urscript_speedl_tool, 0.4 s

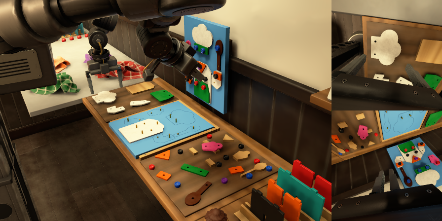R 67 354 847, 52 69 51, -55 -19 81, 14. L -278 537 1210, 1 100 0, 92 -1 39, 110. Base. Camera 607, -3 48 88, 100 6 0

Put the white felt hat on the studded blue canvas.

speedl(in_tool([0.000, 0.000, 0.000, 0.00, 0.00, 0.00]), a=5) # right
rq_move(223) # right
speedl(in_tool([0.038, -0.006, 0.025, 0.00, -0.01, -0.18]), a=5) # left
rq_move(0) # left
set_base([0.000, 0.000, 0.000])
